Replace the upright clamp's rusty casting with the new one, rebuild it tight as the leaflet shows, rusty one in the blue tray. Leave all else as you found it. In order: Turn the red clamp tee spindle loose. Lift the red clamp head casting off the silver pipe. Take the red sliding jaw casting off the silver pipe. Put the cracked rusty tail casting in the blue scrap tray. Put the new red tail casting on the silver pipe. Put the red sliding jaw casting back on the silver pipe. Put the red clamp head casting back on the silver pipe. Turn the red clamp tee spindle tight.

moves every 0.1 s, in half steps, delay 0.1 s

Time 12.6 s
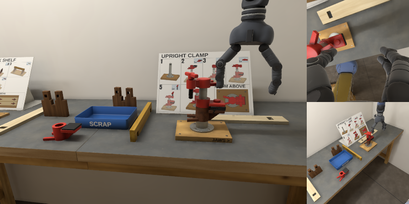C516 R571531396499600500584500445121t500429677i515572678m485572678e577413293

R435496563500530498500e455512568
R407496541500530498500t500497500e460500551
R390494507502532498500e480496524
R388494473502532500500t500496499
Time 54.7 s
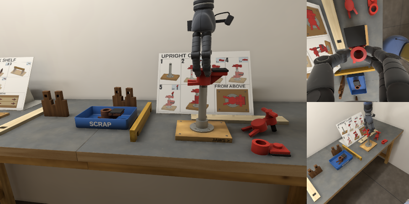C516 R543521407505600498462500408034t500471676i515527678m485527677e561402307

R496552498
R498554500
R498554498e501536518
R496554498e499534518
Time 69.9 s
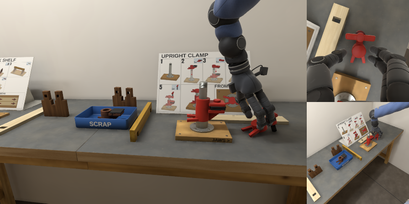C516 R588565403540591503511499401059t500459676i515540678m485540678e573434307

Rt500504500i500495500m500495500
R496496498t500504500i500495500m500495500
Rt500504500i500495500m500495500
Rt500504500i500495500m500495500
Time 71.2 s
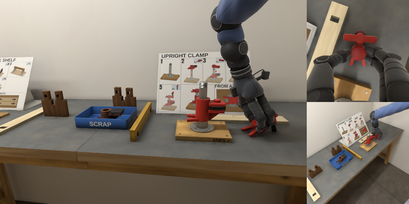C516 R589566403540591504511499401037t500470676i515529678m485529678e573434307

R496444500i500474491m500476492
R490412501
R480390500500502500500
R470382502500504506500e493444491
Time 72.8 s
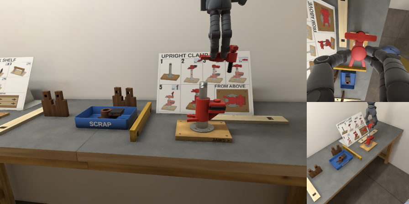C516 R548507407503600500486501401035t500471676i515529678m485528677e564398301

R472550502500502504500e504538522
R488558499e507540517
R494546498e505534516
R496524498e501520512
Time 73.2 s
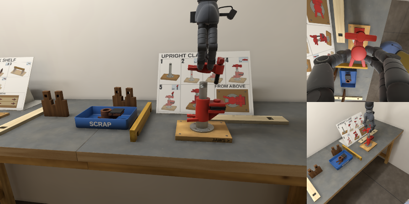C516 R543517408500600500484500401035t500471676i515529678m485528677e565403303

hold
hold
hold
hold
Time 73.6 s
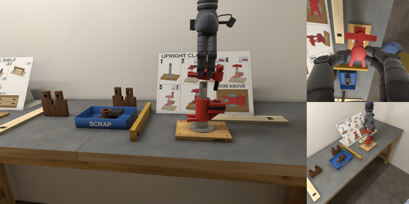C516 R543521408500600500484500401035t500471676i515529678m485528677e565405304

hold
R494498498495498486500
R492502497490496477500
R490504499492496481500
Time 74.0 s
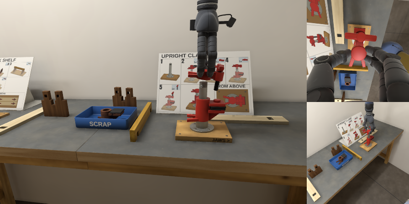C516 R543521408503600499485500401035t500471676i515529678m485528677e563404306

R494504498
R500506496
R500506496
R498504498
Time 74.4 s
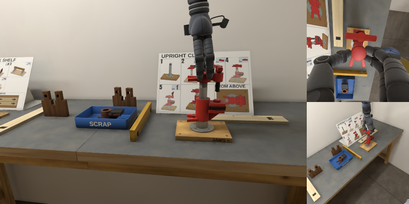C516 R542523407511599496486498401035t500471676i515529678m485528677e559403310

R496502500
R496502500
hold
R496494498500500498500
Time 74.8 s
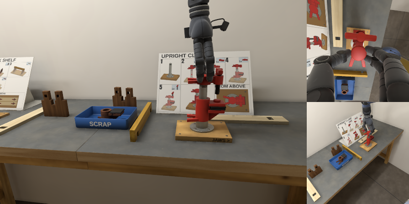C516 R542525408511599496486498401035t500471676i515529678m485528677e559404310

hold
hold
hold
R498498498
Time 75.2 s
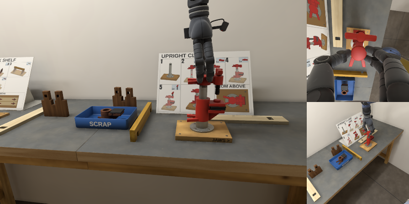C516 R542525407511599496486498401035t500471676i515529678m485528677e559404310

R498502498
R498504498
R498502498
R498500498
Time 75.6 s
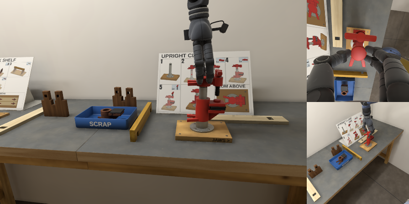C516 R542527408511599496486497401035t500471676i515528678m485528677e559405311

hold
hold
R500498498500518498500
R500498498500536498500
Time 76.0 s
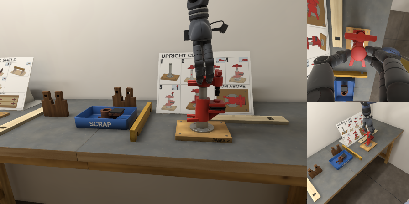C516 R542527408511599495485497401035t500471676i515528678m485528677e559405311

R500498498500550500500e499522512
R500498498500560500500e489504513
R500498498500566498500e487502513
R500498498500566498500e493512513
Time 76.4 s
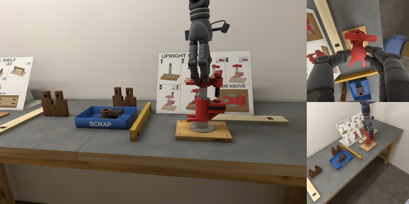C516 R542527408509599491449497414035t500471676i515528678m485528677e558407313

R500498498500556498500e492504507
R498498498500544498500e489498509
R498498498500524498500
R498498498500508500500
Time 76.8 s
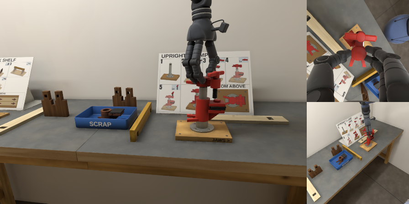C516 R543527408505599489421498439035t500471676i515528678m485528677e556406314

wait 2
Rt500515495i500487496m500488497
Rt500499500i500499500m500499500
Rt500499500i500501500m500501500
R498494498t500498500i500503500m500503500
R496478498t500497500i500504500m500504500
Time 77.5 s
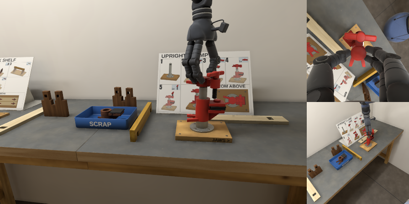C516 R543527408505599489420497440039t500468676i515530678m485530678e556406314

R492460497t500492500i500509500m500508500
R477460490502500500500t500483500i500516500m500516500
R460474481504500502500t500477500i500522500m500522500e507486485
R439486471506500504500t500474500i500526500m500526500e516490479
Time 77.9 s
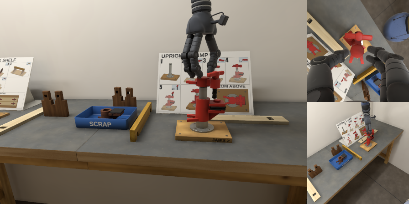C516 R540521406505599490420498440062t500457676i515542678m485541678e557402311

R421492462508500503500t500476500i500527500m500528500
R410496459510500505500t500481501i500520500
R410498459511502507500t500489500
R423506466506500506500
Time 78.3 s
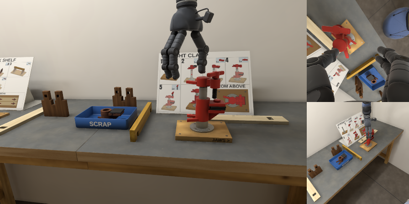C516 R526520400503600496420500440116t500431677i515569679m485569678e561401306

R444516472504500504500
R465534485e508522503
R486546495e505528510
R496538506
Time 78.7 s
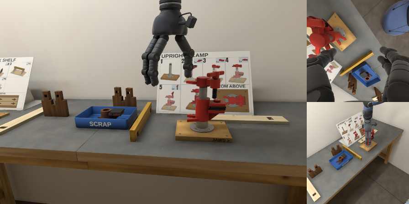C516 R514524394501600500420501440124t500426676i515573679m485572678e564403304

R502522520
R507508538
R518500553
R534496555
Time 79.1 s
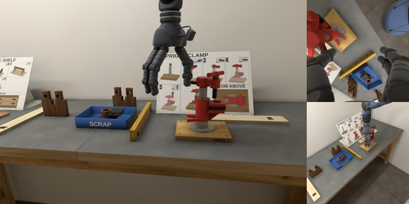C516 R515530400500600500420500440123t500427677i515573679m485572678e561408310

R550498548t500498500
R564498529e502506502
R571498508t500497500e513504489
R569496487e526504474
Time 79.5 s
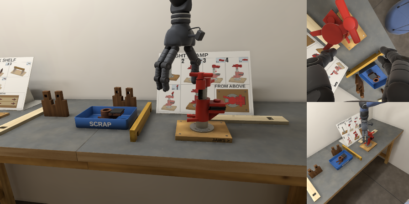C516 R527530409500600499420499440124t500426677i515573679m485572678e562409310

R564498469e533506465
R545496458e533500461
R527496460e528502468
R510496475e515502483
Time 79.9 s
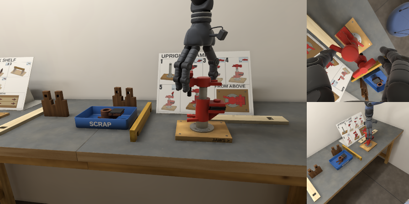C516 R539530402500600500420500440126t500425677i515573679m485572678e569408302

R501498492
hold
hold
Rt500501500
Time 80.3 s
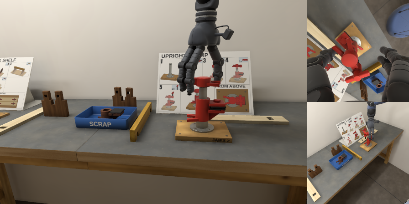C516 R540530401500600500420500440126t500424677i515573679m485572678e569408301

hold
hold
Rt500501500
R498496494
R502496474500492500500
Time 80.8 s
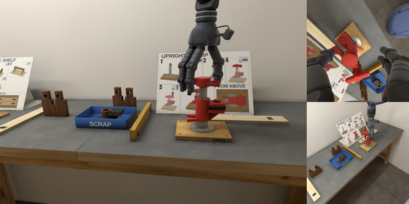C516 R541530401500600500420500440125t500425677i515573679m485572678e569408301

R506498447500482500500
R498498418502474500500t500502500
R480496403500468500500e537486437
R453494415500466500500e519482458
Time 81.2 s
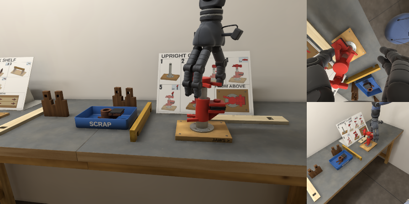C516 R541531388500600501430501429126t500425676i515573679m485572678e575406293

R429496445498464500500
R421498484498464500500
R425500520498464500500t500502500
R448500554498464500500
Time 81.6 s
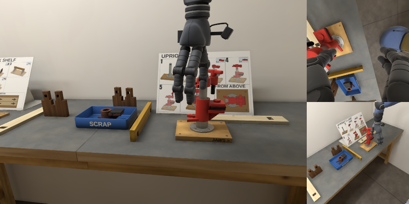C516 R528530379501600501451501413124t500426676i515573679m485572678e575403289

R478498576500464502500t500501500e455500562
R517498585500464502500t500499500e460500551
R551496582502464500500e469504541
R585496563502464500500t500497500e493518519
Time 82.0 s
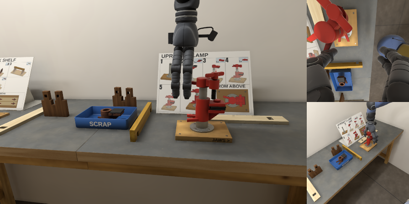C516 R526531395500600499476499403122t500428677i515573679m485573678e566402301

R607496538502464500500e518532499
R616500499502464500500t500497500e536528473
R612498467504464498500e552530452
R591496437504466498500e559520431
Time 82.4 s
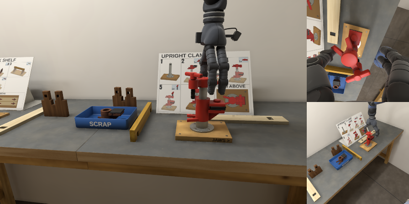C516 R549531400499600499504499400125t500425677i515573679m485573678e568405301

R562496417502466498500e552504426
R523496410500464498500e539490431
R487496415500464498500
R455496437500464498500t500502501
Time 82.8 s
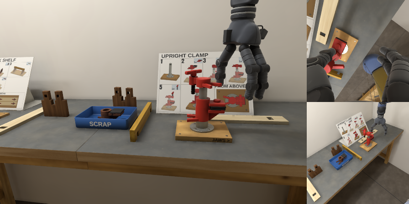C516 R559531382500600501533501406127t500423676i515573679m485573678e581405281

R433498465498464500500t500503501
R422498506498464500500
R425498542498464500500t500501500e477520558
R444498577500464500500e466528577
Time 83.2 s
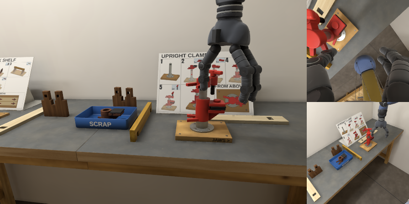C516 R545530381500600500557500418123t500428678i515573679m485573678e578404285

R472500599500464500500t500498499
R509498610500464500500
R542498605500464500500t500497499
R575498586502464500500
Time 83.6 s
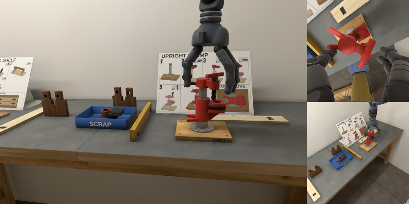C516 R546531403500600499577499436124t500426677i515573679m485573678e567407303

R597496561504466500500e489534533
R606498524504466500500e509532507
R603498488502466498500
R579496458502464498500e529502466
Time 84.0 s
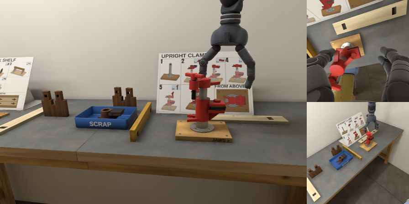C516 R565531411499600499590501456127t500424676i515573679m485573678e566410306

R547494436502466498500e550510442
R510496423502470498500t500502500e551506436
R474496424502476498500t500502500
R437496441500486500500t500502500
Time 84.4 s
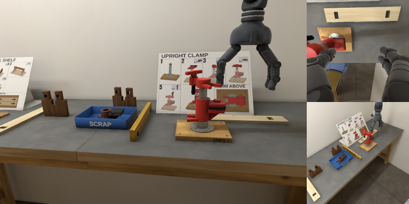C516 R572531396500600501598500480125t500426676i515573679m485573678e577409291

R413498461
R413498489
R427498510
R445498520t500498500
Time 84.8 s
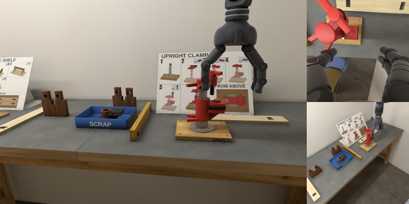C516 R555531392500600501598500482123t500428676i515573679m485573678e577408291

R462498523t500497500
R476496524
R484496523500500500500t500493500
R488496521t500492499
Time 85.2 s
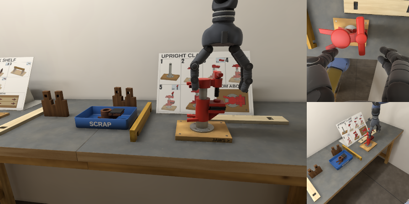C516 R551531395500600500598500483119t500431677i515573679m485573678e574408294

R491496517t500491499
Rt500489498
Rt500488498
R494498506t500487497
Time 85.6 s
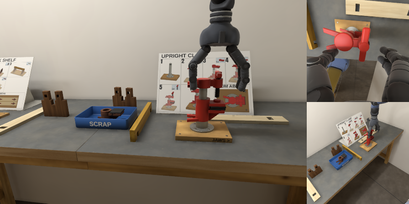C516 R550531397500600500599500485120t500431678i515573679m485573678e572408297

Rt500487497
Rt500486497
Rt500485496
R494496504t500495498i500497500m500496500
R497496492t500508499i500489500m500488500
R502494478t500510500m500488500
R504478478t500509500i500489500m500488500
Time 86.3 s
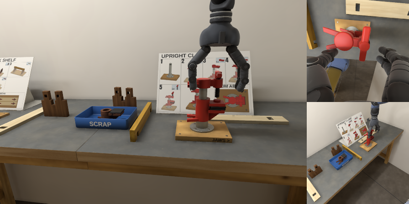C516 R550531396500600500599500484107t500435677i515565678m485563678e574408295

R503460486t500506500i500489500m500488500
R500440496t500504500i500489500m500488500
R498432500t500505500i500489500m500488500e486466495
R499438508t500507500i500489500m500488500
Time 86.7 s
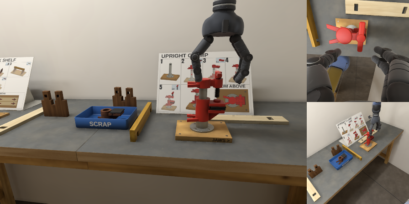C516 R551521394500600501598500482088t500441677i515552678m485550678e573402291

R501450518t500508500i500488500m500488500
R505472532t500508500i500488500m500488500
R507490542t500511500i500488500m500495500
R507502544t500512500i500494500m500495500
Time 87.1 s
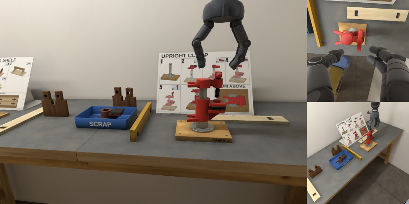C516 R552514399500600500598500482067t500450677i515540679m485538678e570399293

R507502536500502498500t500512500i500494500m500496500
R502500520t500501500i500498500m500499500
Rt500507498i500491498m500492498
Rt500504500i500499500m500498500
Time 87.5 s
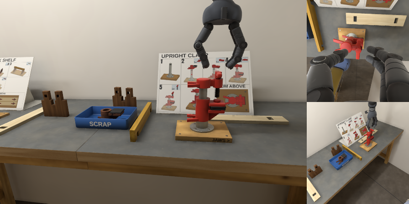C516 R553515406500600500598500481051t500460677i515533678m485534678e566400300

Rt500508499i500495499m500496499
Rt500515497i500490498m500490498
Rt500501500i500502500m500502500
Rt500497501m500504501
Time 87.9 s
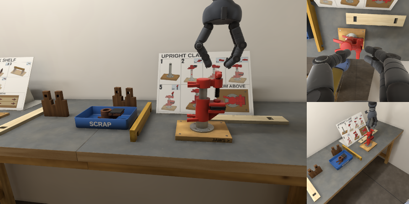C516 R553515405500600500598500481031t500473675i515526677m485526676e566400300

hold
R498498498t500503501i500496501m500497501
R498506498500502500500t500504500i500496500m500496500
R496514498500504500500t500505500i500495500
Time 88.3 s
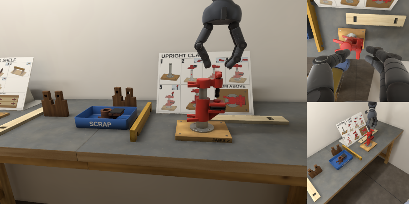C516 R554516405500600500598500481037t500470677i515529678m485529678e567401300

R496520498t500505500i500495500m500495500
R496522498i500495500
R498518498t500505500i500495500m500496500
R498512498t500505500i500495500m500495500
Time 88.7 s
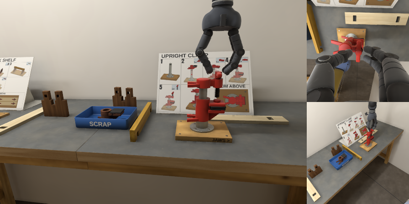C516 R553521405500600500598500480027t500475676i515523678m485525678e567404300

Rt500505500i500495500
R496500498t500505500i500495500m500496500
Rt500505500i500495500m500495500
Rt500505500i500495500
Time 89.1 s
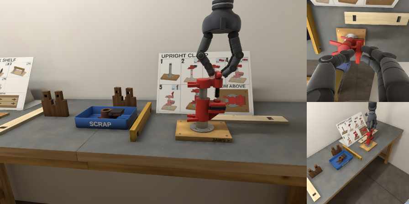C516 R553522405500600500598500480016t500481676i515518678m485520678e568404300

Rt500499500i500499500m500495500
Rt500501500i500499500m500499500
R496498498500504500500t500512495i500490496m500492497
R496498498500526500500t500523489i500482492m500484493
R496498498500550500500t500530484i500476489m500477490
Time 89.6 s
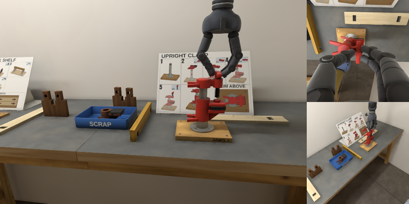C516 R553522405500600500598500479014t500482677i515517678m485518678e568404300

R498496498500574500500
R498496498500592500500t500528486
R498496498500600500500e512532503
R496496498500602500500
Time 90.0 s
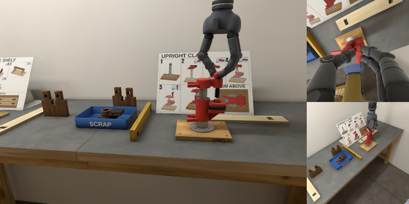C516 R554522405500600500575500434011t500483676i515516678m485517678e570409300

R496496498500600500500
R496496498500600502500
R496494496500602502500e508528503
R496494498498602500500
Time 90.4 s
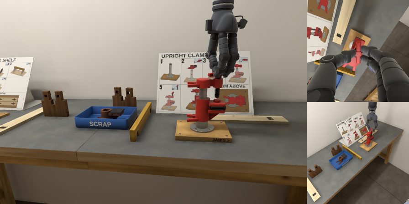C516 R554522405500600500501500400011t500483676i515516678m485517678e574416299

R496496498498600500500
R494494498500600500500
R496494498500600500500e506526502
R496494498500600500500
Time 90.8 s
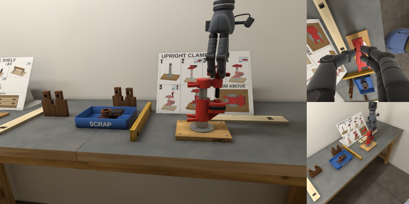C516 R554522405500600500441500420011t500483676i515515678m485517678e575420300

R494494498500600500500
R494494498498598502500e500518506
R496494500498596502500e496504506
R494494500500594500500e497506508
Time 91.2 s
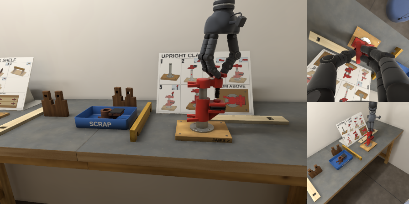C516 R554522405500600500402500480011t500483676i515515678m485517678e576424299

R494494500500576500500e496496504
R496494500500552500500e492484505
R496494500500526500500
R496494500500510500500i500481492m500475489
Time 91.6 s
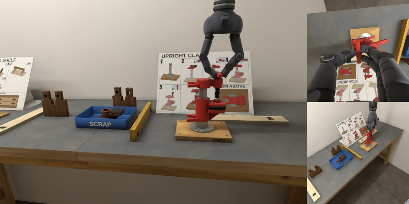C516 R554522405500600500407500536011t500483676i515513677m485519678e575422299

hold
hold
R496492500t500518492i500489495m500484494e492488505
Rt500503499i500498499m500497499e490482505
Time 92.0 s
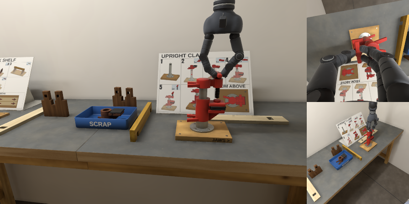C516 R554522405500600500407500537011t500483676i515513677m485519678e575422299

Rt500499500i500501500m500501500
R496488500t500498500i500502500m500502500
R496470500t500497500i500504500m500503500e490476503
R496446498t500495500i500509500m500506500e480446500
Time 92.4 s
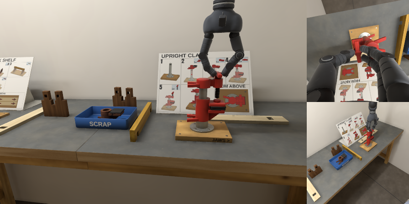C516 R554521405500600500407500538016t500480677i515515678m485521679e574418299

R496420498t500486500i500517501m500513500e466414499
R496410498t500479500i500523501m500520500e456400495
R498418498t500474499i500527500m500525499e458412497
R498442498t500481500i500521500m500518500e472450500
